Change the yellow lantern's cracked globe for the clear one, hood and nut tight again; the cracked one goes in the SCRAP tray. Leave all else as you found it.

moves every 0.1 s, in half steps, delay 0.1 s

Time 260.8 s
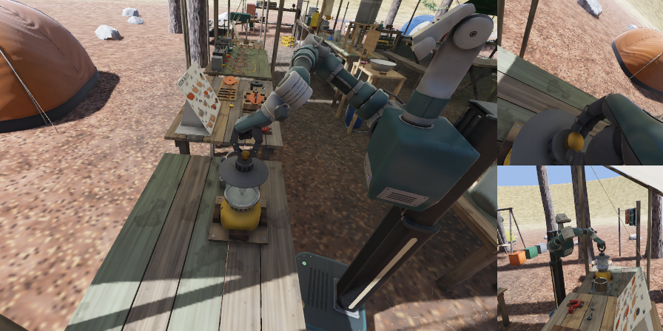C539 R505596387499600493405501531021t515525624i523561625m506560626r490540558l479541553e558539459

R506502495500614500500r499501499l500501499e471478395
R508502494500616497500e483474393
R507502492500616497500e471514413
R507502492499616498500r500502499e464542434
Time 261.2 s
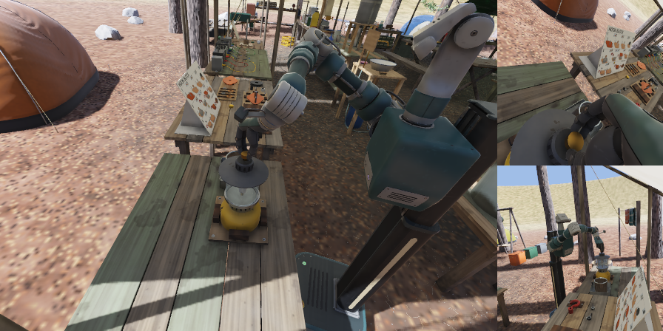C539 R505596387494600497461501592020t515526624i524561625m506560626r490541557l478542551e552533437

R505504493499614498500e480520434
R505504493500614497500e499494429
R504504492500614500500e504490438
R504504492500614500500e500502456
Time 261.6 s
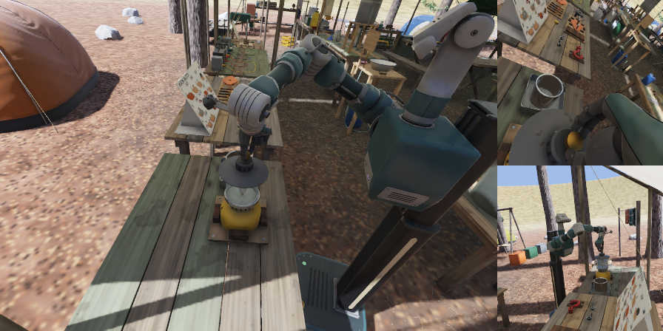C539 R506596387494600502543501590020t516525625i524561625m506560626r490543556l478542551e548536423

R502504493497616500500e492516483
R499502493497616500500t500519494e482538522
R501502494497614500500e473562565
R499504496496614501500e474574595
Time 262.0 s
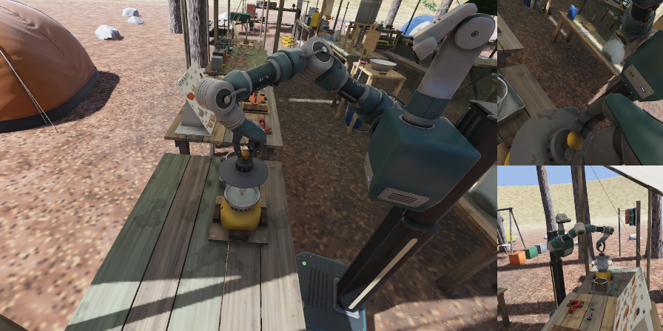C539 R506596386497600506596501527020t517525625i524561625m506559626r490543556l478542551e547538420

R500502497496616501500e492554604
R500502497497616500500
R499502498497616500500e527504604
R499502498498616501500
